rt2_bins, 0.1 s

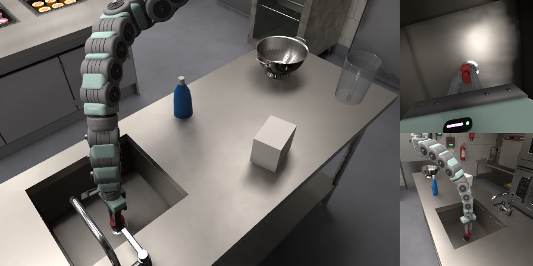R 576 192 768, 12 1 -99, 8 -100 0, 21. Base. Camera 687 854 1822, -42 -56 -72, -80 61 0

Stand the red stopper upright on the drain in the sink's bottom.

0 128 126 122 128 128 128 213 128 128 128
